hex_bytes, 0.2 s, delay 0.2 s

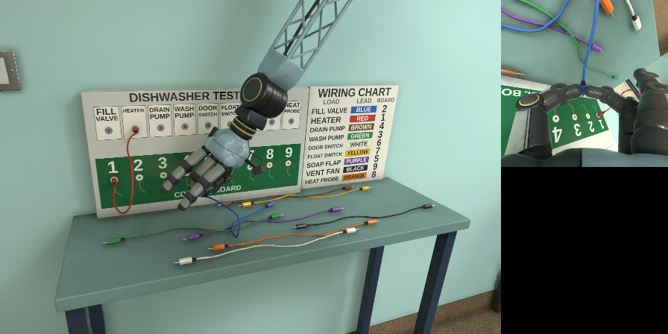R -111 351 779, -52 85 -4, -45 -31 -84, 4, tips 0 -17 160, 30 94 176, 0 11 162, -30 95 176. Camera 450, 1 34 94, 100 -3 0

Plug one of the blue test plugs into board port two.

79F9DE99E715894475FFF800800800800800800800800800800800800
